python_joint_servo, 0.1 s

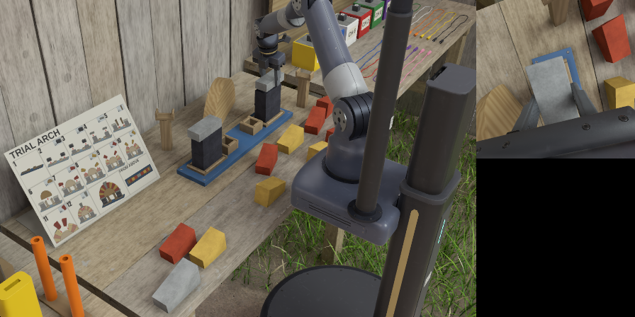R joints 30 57 63 -11 55 -114, 548 -321 171, 0 -17 -98, -100 0 0, 50. Torso joints 528. Base. Camera -467 1276 1197, 47 -65 -59, -81 -59 1
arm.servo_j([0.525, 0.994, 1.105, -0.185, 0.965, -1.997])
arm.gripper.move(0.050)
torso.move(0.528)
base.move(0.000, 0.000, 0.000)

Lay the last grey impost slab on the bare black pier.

arm.servo_j([0.525, 1.000, 1.110, -0.186, 0.954, -1.994])
arm.gripper.move(0.041)
